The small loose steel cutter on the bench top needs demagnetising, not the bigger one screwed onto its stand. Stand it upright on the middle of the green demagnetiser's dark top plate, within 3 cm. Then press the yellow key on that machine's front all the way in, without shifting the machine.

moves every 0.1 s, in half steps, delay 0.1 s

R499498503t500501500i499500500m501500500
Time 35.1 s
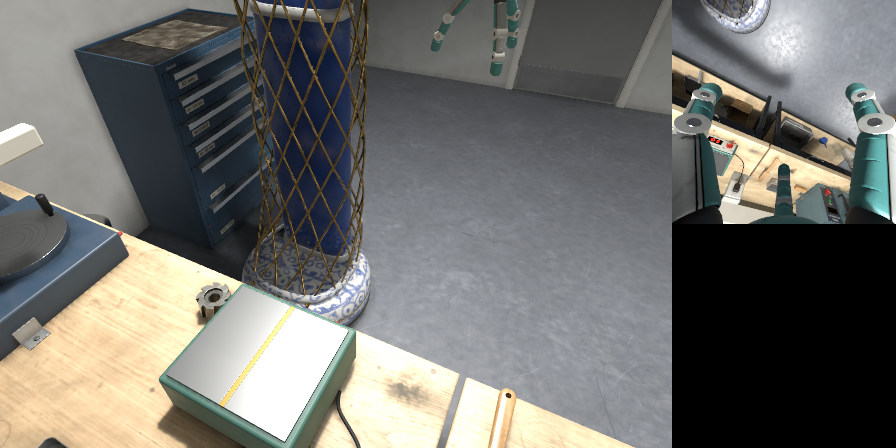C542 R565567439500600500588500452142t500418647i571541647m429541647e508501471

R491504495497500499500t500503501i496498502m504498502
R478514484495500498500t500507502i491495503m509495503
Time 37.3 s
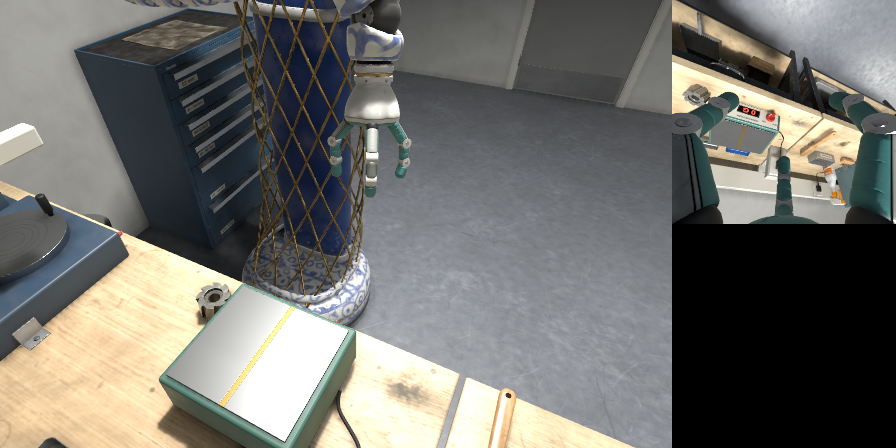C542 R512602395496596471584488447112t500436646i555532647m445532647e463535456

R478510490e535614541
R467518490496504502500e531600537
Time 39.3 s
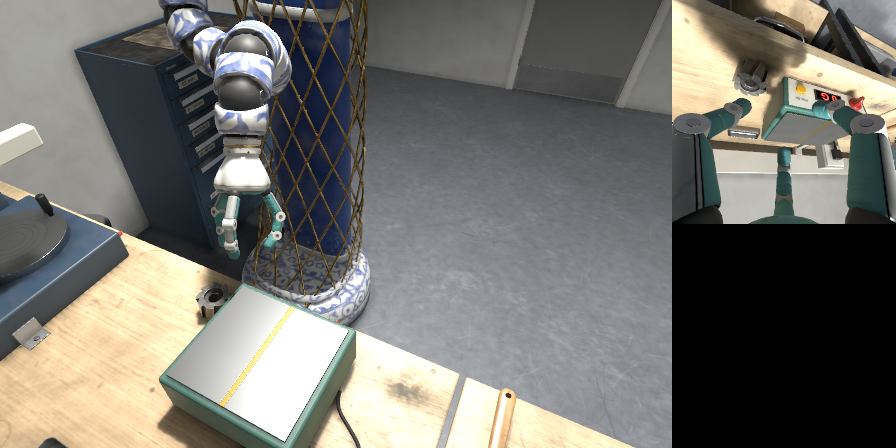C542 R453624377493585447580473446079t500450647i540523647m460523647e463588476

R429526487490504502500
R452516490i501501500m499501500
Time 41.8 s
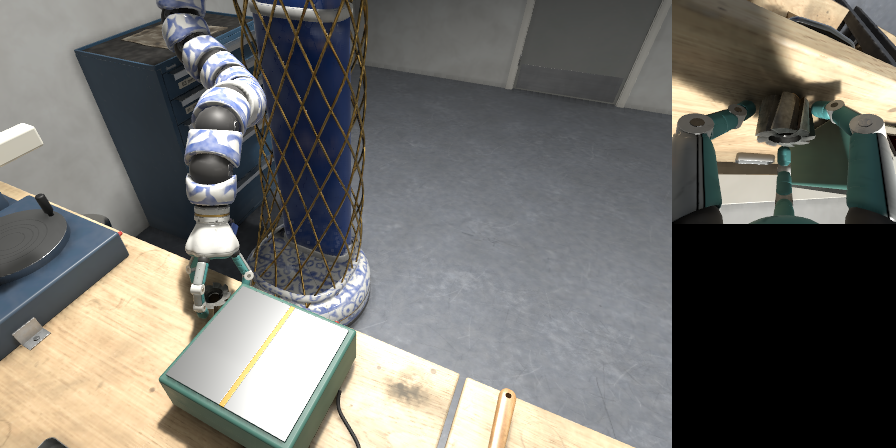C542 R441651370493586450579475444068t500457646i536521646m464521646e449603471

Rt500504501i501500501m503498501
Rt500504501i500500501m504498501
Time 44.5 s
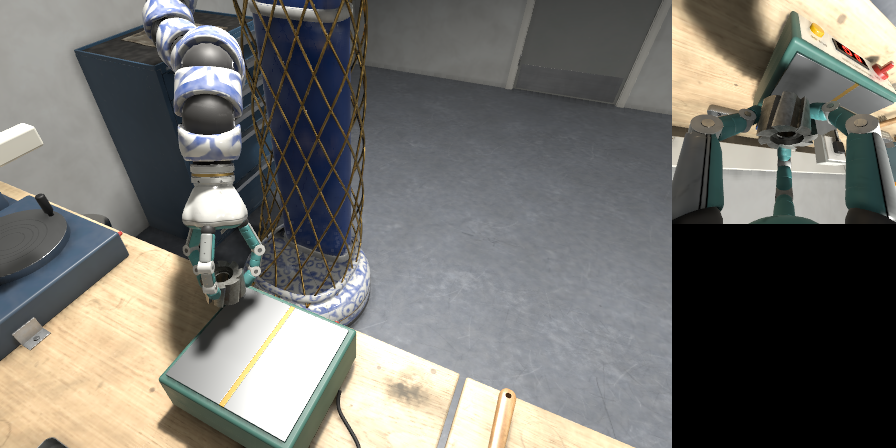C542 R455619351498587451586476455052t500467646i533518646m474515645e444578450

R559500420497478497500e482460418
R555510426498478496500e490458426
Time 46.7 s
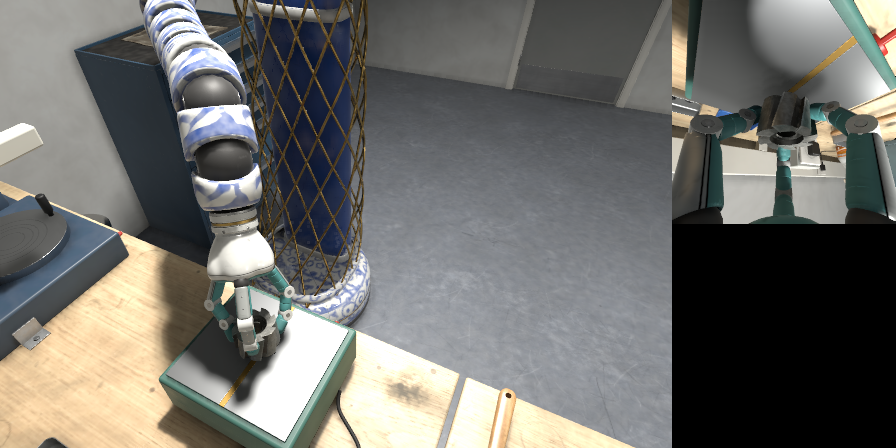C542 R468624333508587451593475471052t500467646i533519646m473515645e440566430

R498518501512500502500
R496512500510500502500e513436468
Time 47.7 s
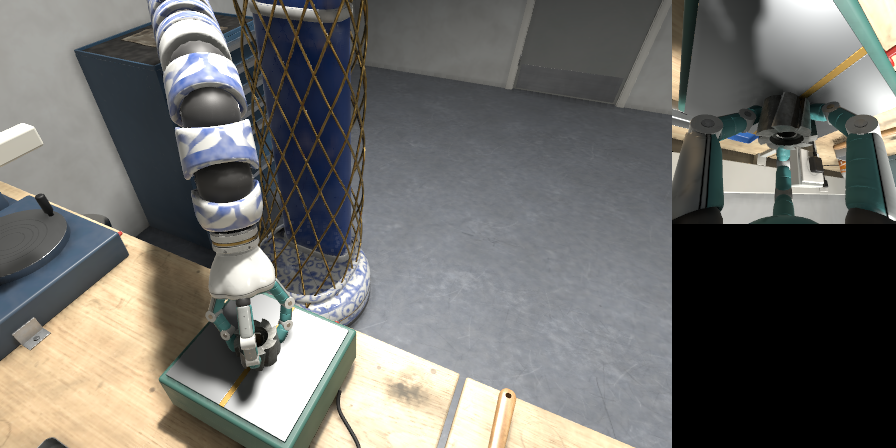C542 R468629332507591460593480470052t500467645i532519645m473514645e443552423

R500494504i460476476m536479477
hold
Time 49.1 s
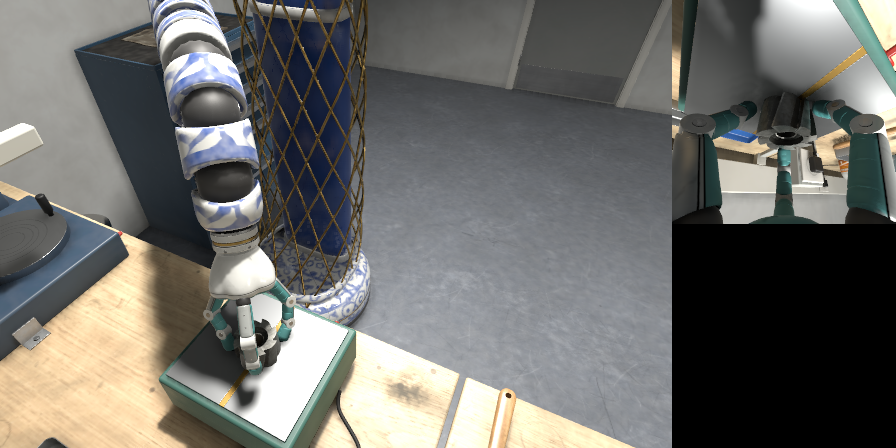C542 R468629332507591459593480470071t500457647i537522647m462522647e443551423

hold
R502494504t500497500i502501500m498501500e503482497
R502486504t500495500i504503500m496502500e503462492
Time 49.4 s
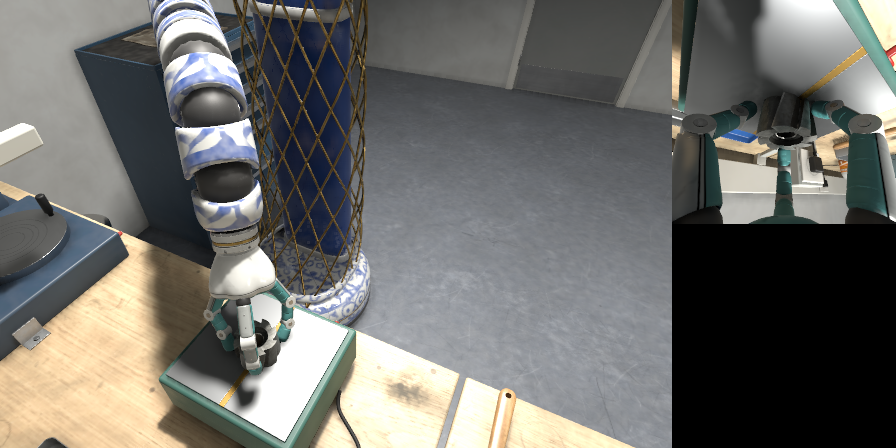C542 R468629332507591459593480470070t500457647i537521647m462522647e443551423

R502470506i504503500
R500460511i503502500
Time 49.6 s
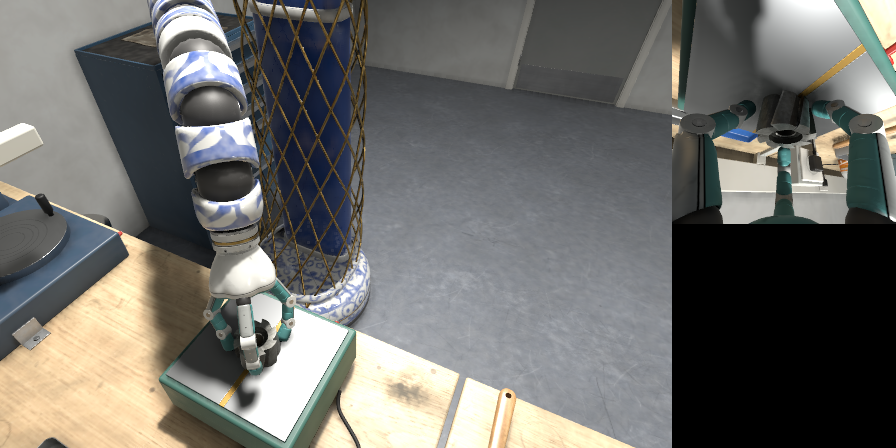C542 R468628332507591459593479470074t500455647i539522647m461523647e443548423

R500464509500502500500
Re489492500
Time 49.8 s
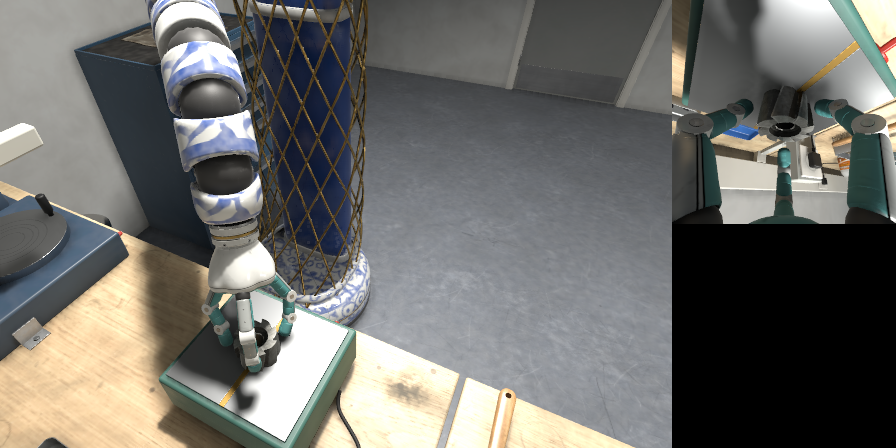C542 R469625333507591459593480470079t500453647i541524647m459524647e443542422

Re486528502
R499500503e487546506
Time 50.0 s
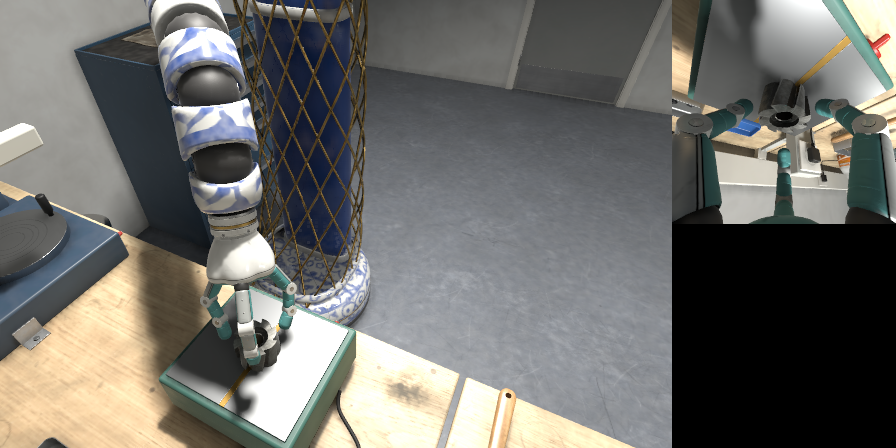C542 R469623333507591459593479469080t500452647i541524647m459524647e443538422

Re490540502
Re493544505
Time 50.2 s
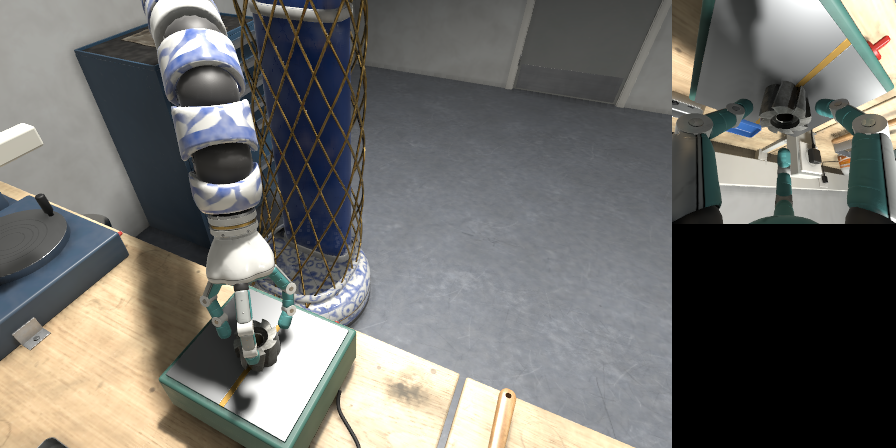C542 R468623333506591459593480469080t500452647i541524647m459524647e442544423

R501494502e497538503
Re501536506
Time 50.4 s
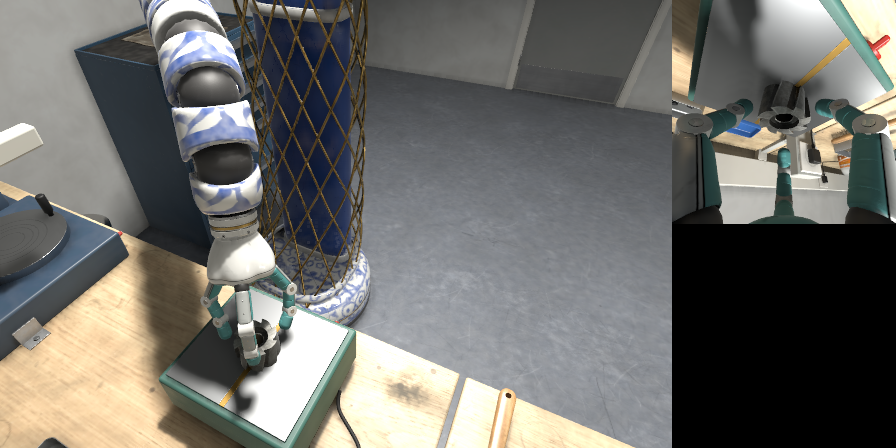C542 R469622333506591459593480469080t500452647i541524647m459524647e441547424

Re504536505
Re506530504
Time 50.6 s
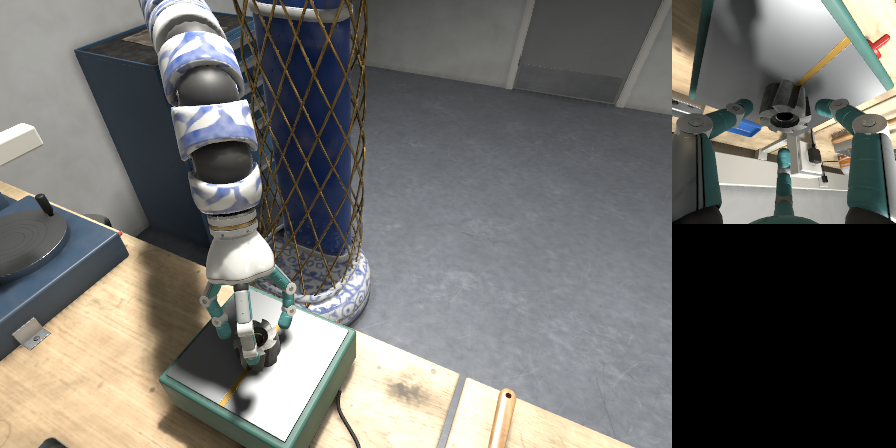C542 R469623333507591459593480469080t500452647i541524647m459524647e441548424

Re509528505
R500498504t500499500i501500500
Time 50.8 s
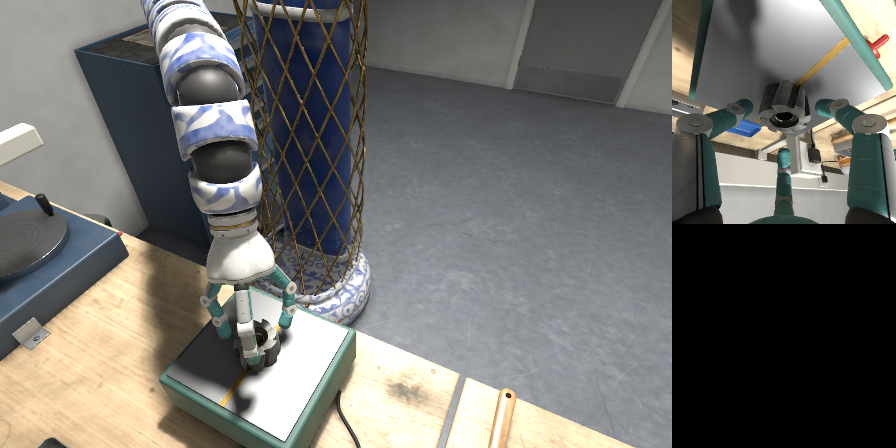C542 R469623333507591460593480469080t500452647i541524647m459524647e442552424

R501496517497506499500
R504488529496514495500e501562532
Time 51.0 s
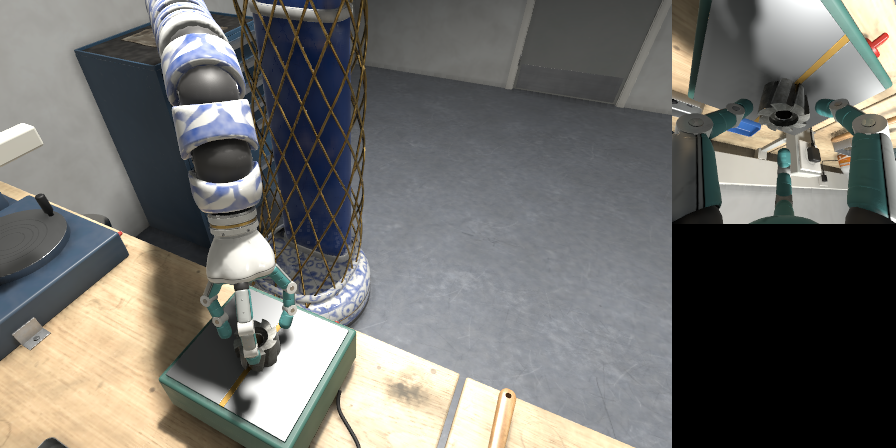C542 R469623333507591459593479469080t500452647i541524647m459524647e442554425

R506480534492518492500e501566543
R503486542492524491500e506566550
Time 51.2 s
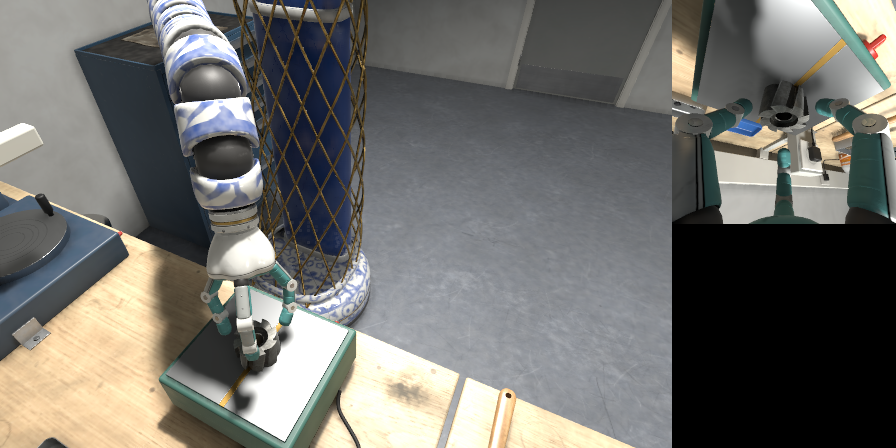C542 R469622335506591458592478467080t500452647i542524647m459524647e443559427

R506490545491528489500e518568557
R508500553490532487500e528572569
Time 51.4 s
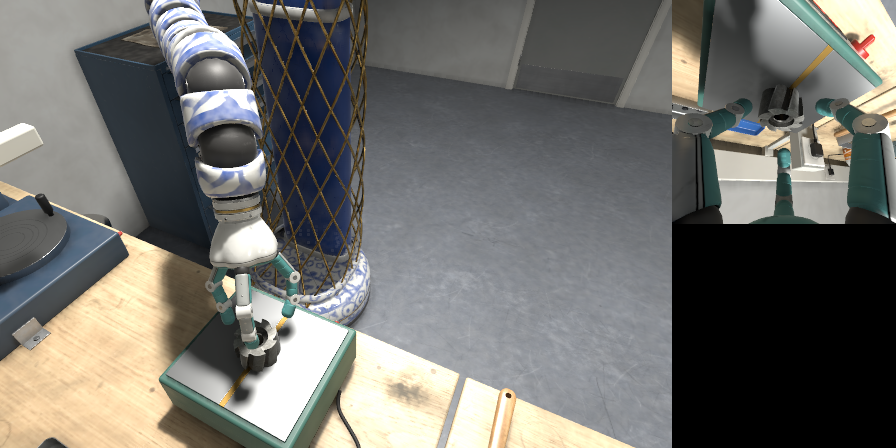C542 R469620338506589455589475462081t500451647i542524647m459524647e443565432

R508500560487534486500e538572577
R508500564487538484500
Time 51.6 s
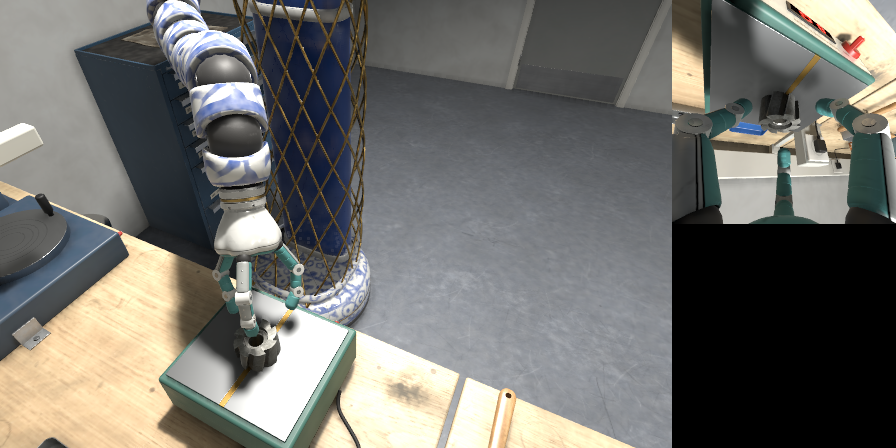C542 R470620342505588453584471455081t500451647i542524647m459524647e445572437

R508502569487540484500
R508502569487542484500
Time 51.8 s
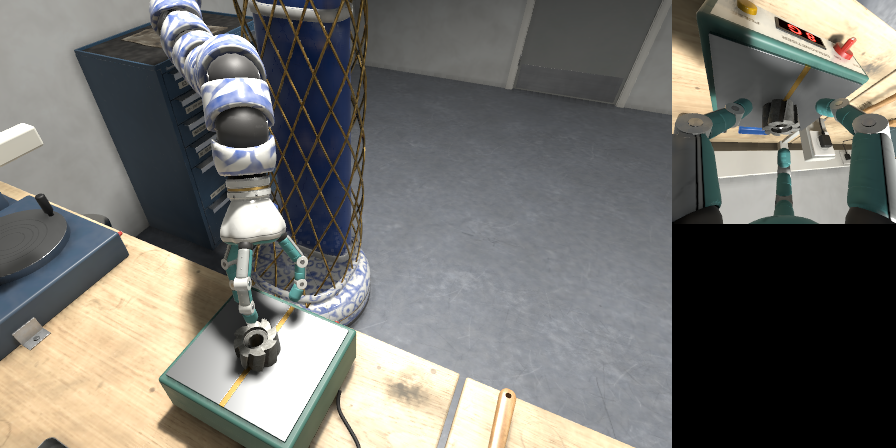C542 R470620347504586449577465447081t500451647i542524647m459524647e449578445

R508504569487542484500
R508502569487542484500
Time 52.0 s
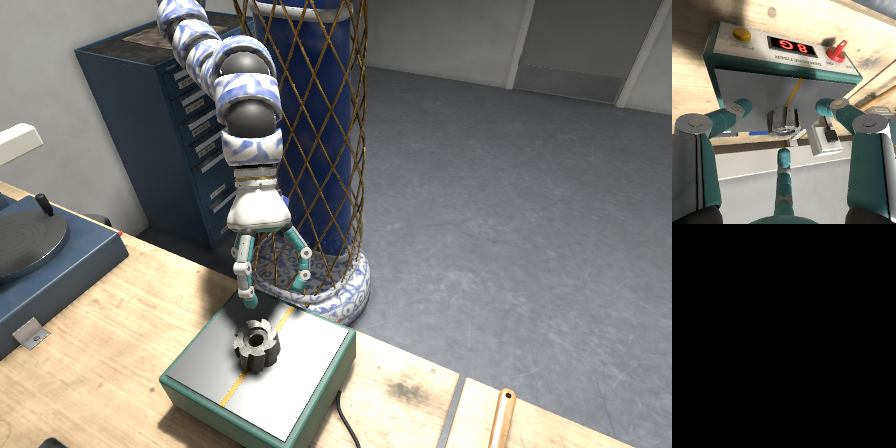C542 R471620353502583445568459440081t500451647i542524647m459524647e454584452

R508504569486542487500
R510504570486542487500
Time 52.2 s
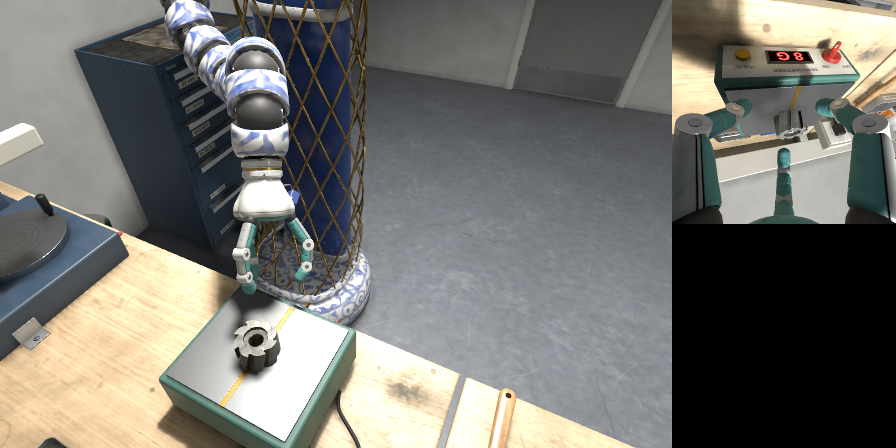C542 R471620359500581442558453434081t500451647i542524647m459524647e459589459

R510506568486542487500
R510506563487542484500
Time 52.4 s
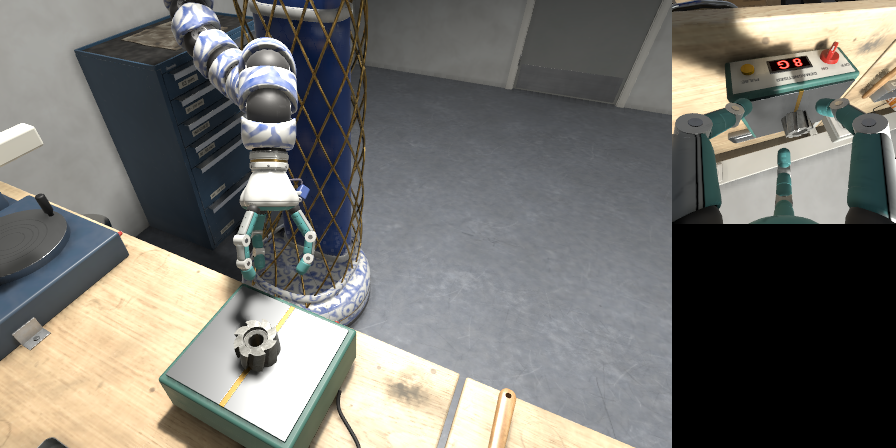C542 R472621364496579439547447429081t500451647i542524647m459524647e464594467

R509512555487542484500
R510518548487542484500
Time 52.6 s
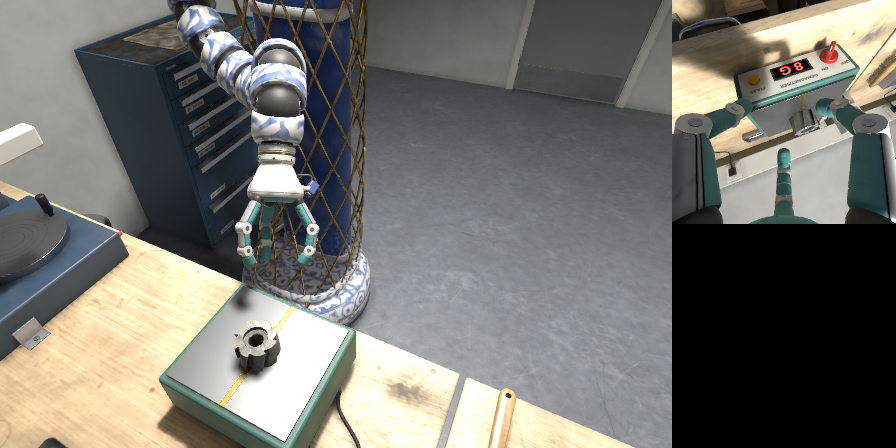C542 R472621371491576436533441426081t500451647i542524647m459524647e470599476

R509522542486542487500
R509526535485542485500
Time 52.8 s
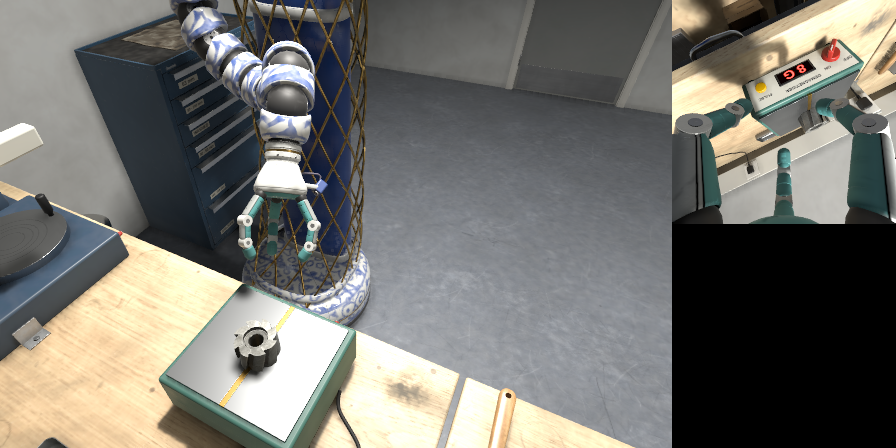C542 R472623374487575435523438425081t500451647i542524647m459524647e471600478

R506534528485542485500
R502540521487542484500
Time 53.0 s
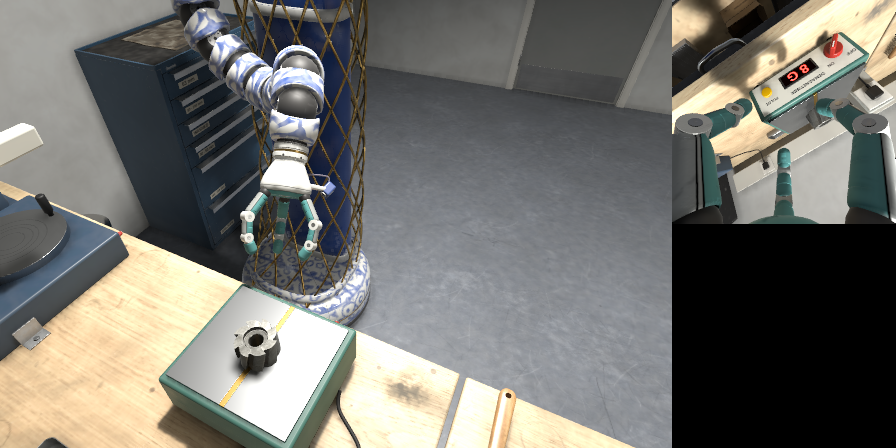C542 R473625377483572433511434426081t500451647i542524647m459524647e474603482

R499548513487540484500
R500552509487540484500
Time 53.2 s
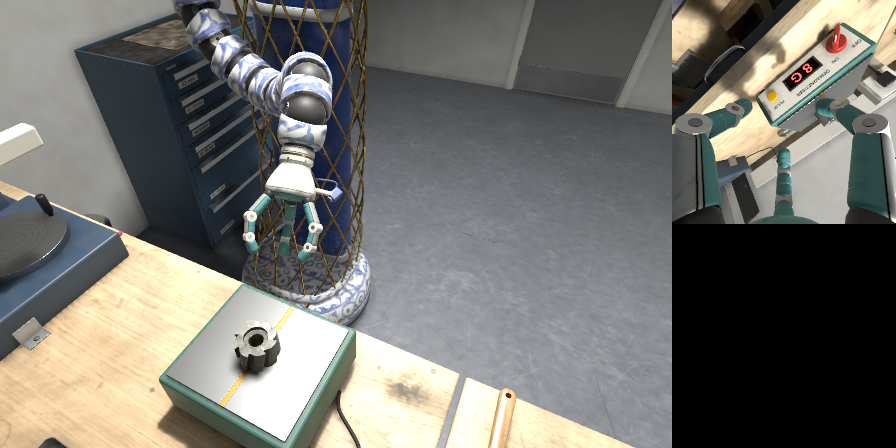C542 R473628379478570433498431428081t500451647i542524647m459524647e475606485

R499554503487538486500
R499550498487536486500
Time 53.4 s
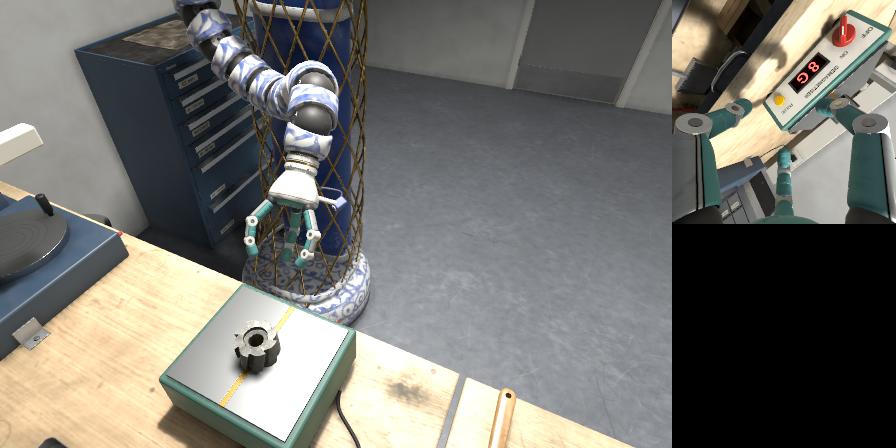C542 R473633380473569433487428431081t500451647i542524647m459524647e476609486

R498540496491528489500
R499530498492520492500
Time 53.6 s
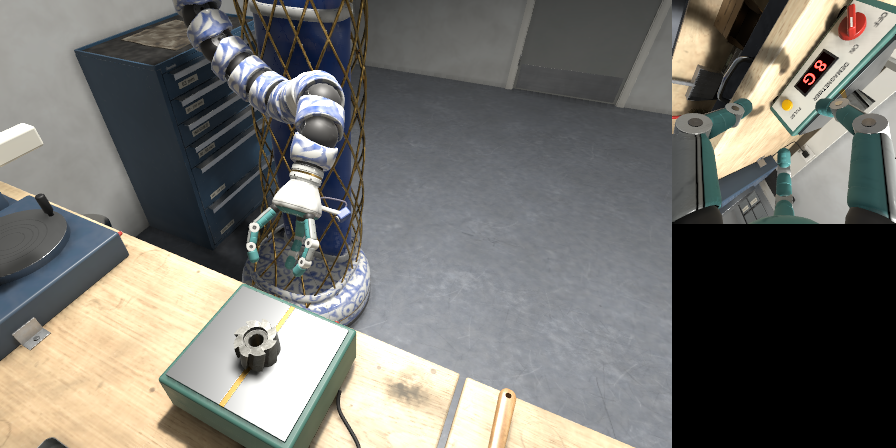C542 R473637379468568434476427436081t500451647i542524647m459524647e476611486

R498516501
hold
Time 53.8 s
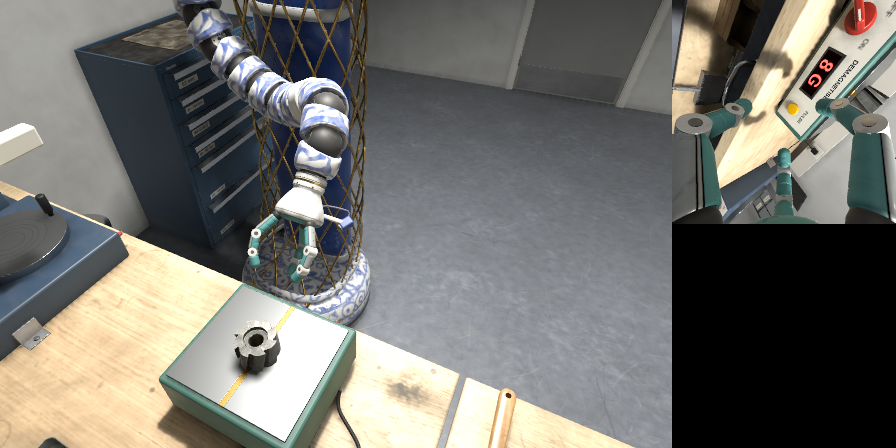C542 R472640379465567435470426440081t500451647i542524647m459524647e476612485

hold
hold
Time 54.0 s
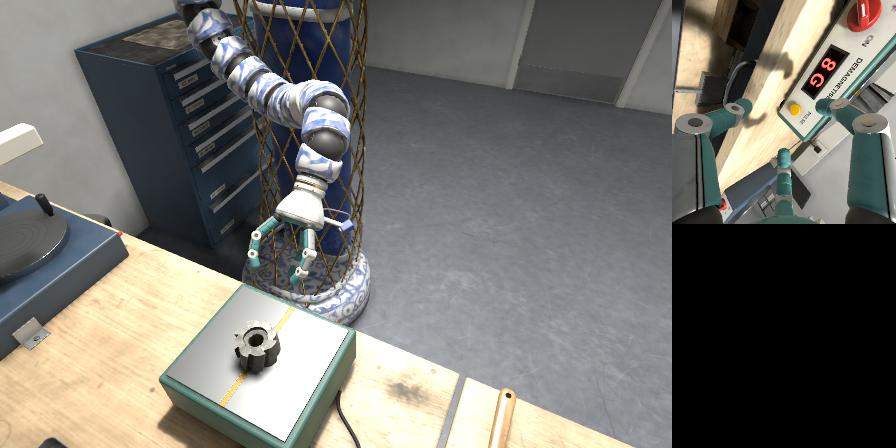C542 R472641379464567435468426441081t500451647i542524647m459524647e476613485

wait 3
R502500499
hold
hold
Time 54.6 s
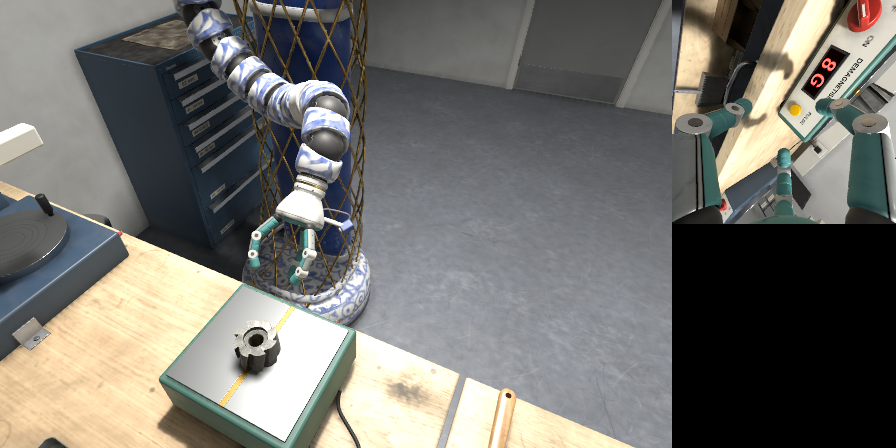C542 R472641379465567435468426441081t500451647i542524647m459524647e476613485

hold
Rt500501500
Rt500508503i496498503m503498503
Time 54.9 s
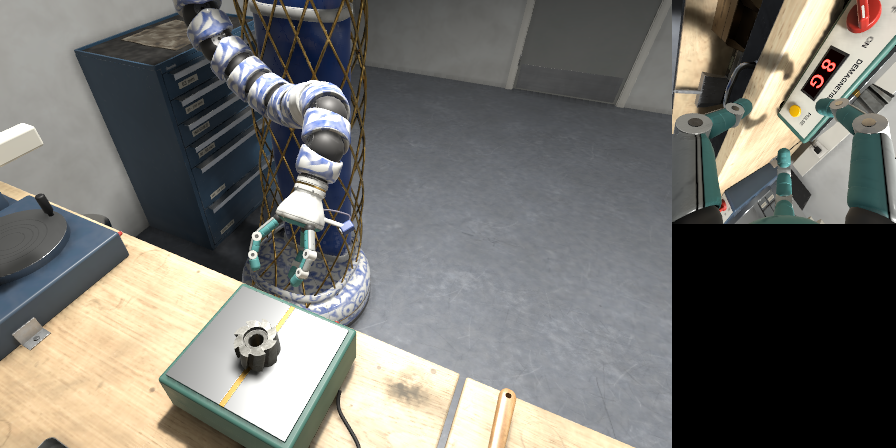C542 R472641379465567435468426441081t500451647i542524647m459524647e476613485

Rt500532504i487495507m510494506
Rt500553498i477491508m520488508
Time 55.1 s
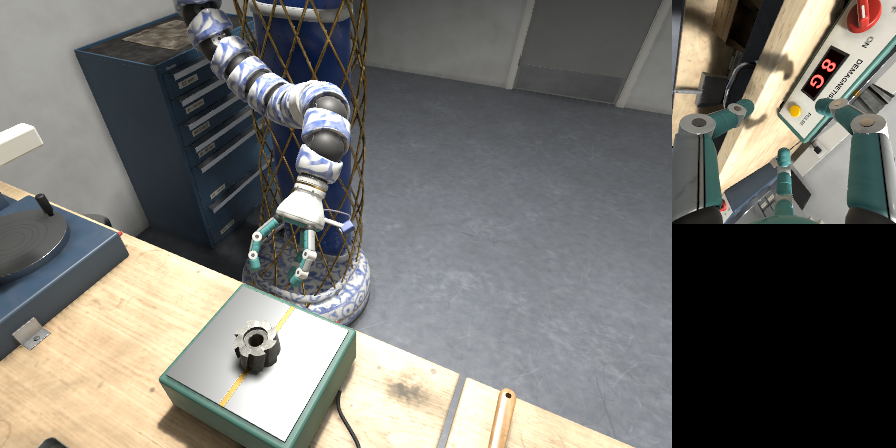C542 R472641379465567435468426441070t500462650i539523650m461522650e476613485

Rt500566484i476490505m521487506
Rt500551480i482493502m518489502
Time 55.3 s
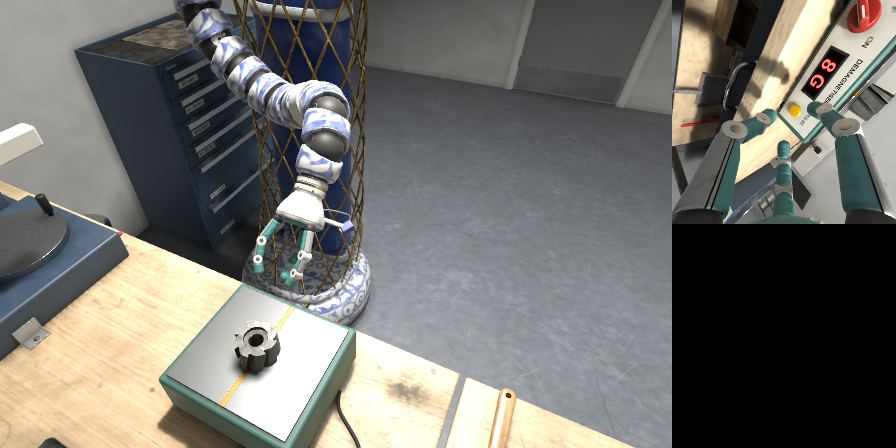C542 R472641379465567435468426441036t500492650i529520655m469517655e476613485

Ri491496500m511493500
Rt500506496i495498500m503498500
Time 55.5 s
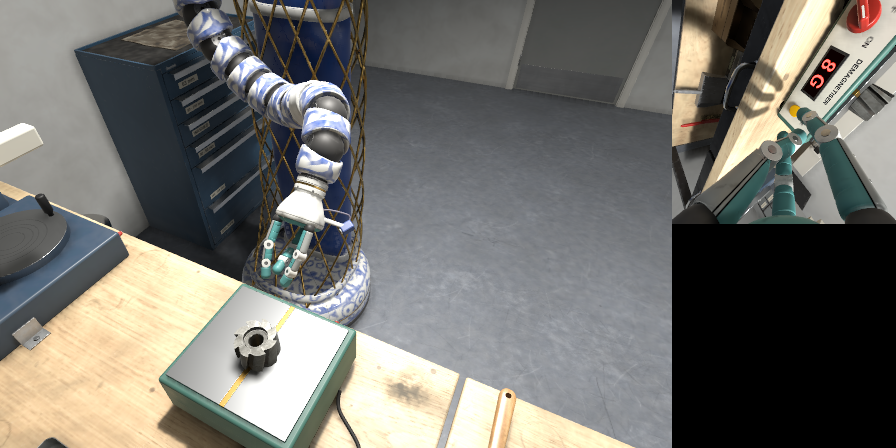C542 R472641379465567435468426441032t500526636i518515656m480511656e476613485

Rt500497502i494496497m502499497
Rt500489507i494494485m505498485
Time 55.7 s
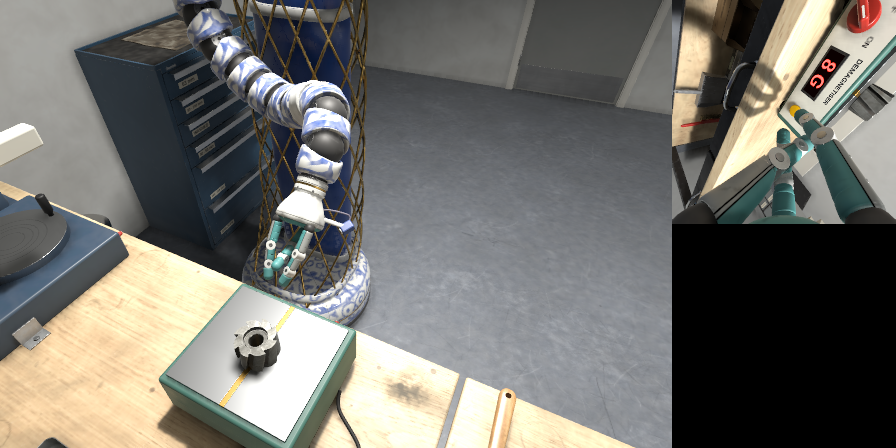C542 R472641379465567435468426441031t500529633i516514656m482509656e476613485

Rt500475514i497494467m504499466
Rt500478510i506499459m499501458
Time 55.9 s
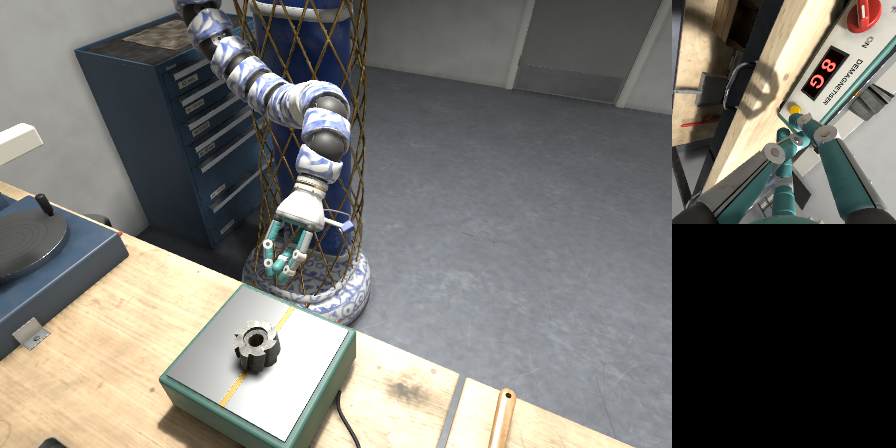C542 R472641379465567435468426441015t500523638i508508647m489506647e476613485

Rt500481507i508504468m494504469
Rt500485506i503505480m498504482
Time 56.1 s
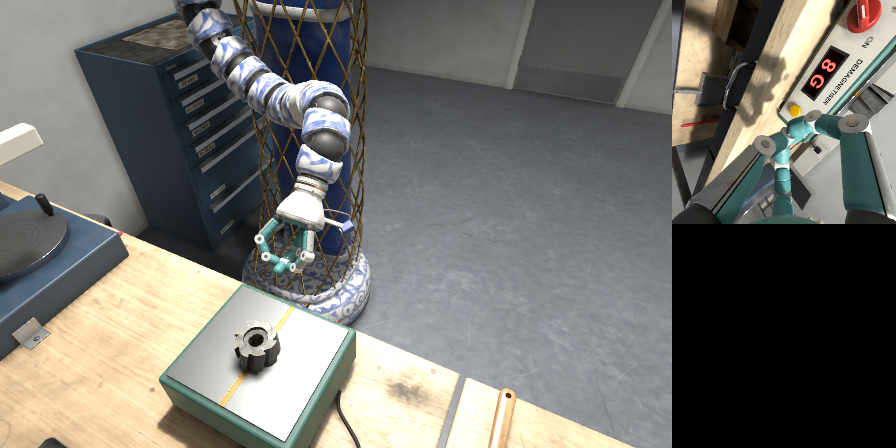C542 R472641379465567435468426441012t500511643i514506621m486506620e476613485

Rt500493502i504503497m497503497
Ri502501498m498501498
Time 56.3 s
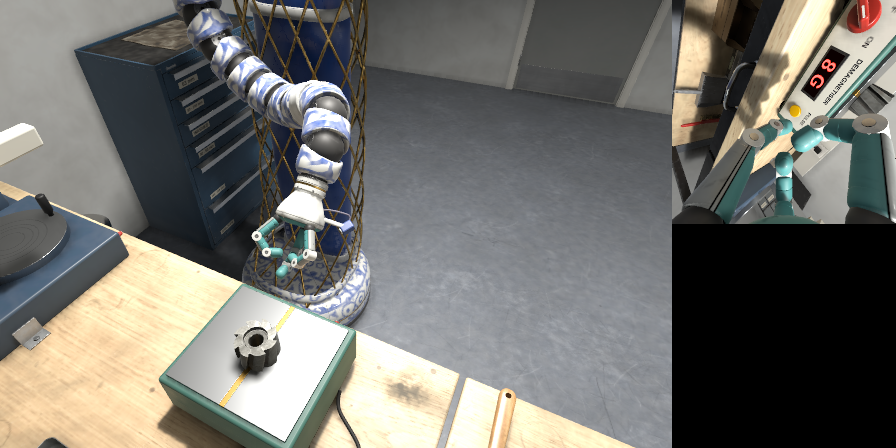C542 R472641379465567435468426441009t500502646i515509610m485509610e476613485

R498500501
R492508491
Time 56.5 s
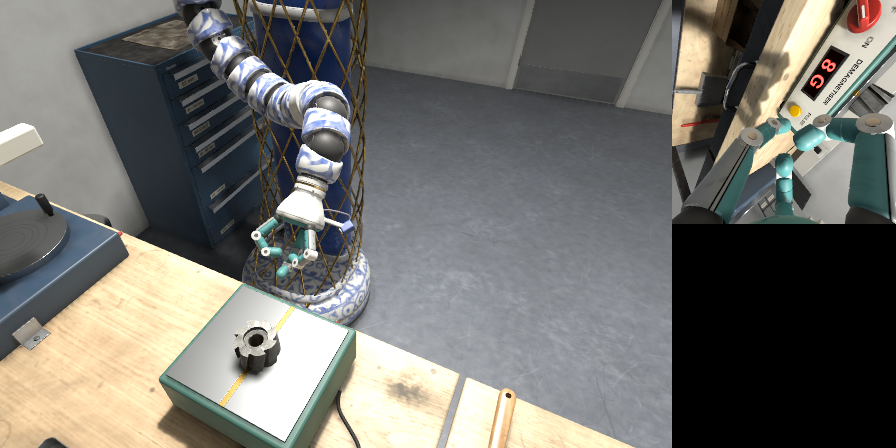C542 R472641379465567435468426441010t500500647i517510610m484510609e476613485

R484516479
R477524466
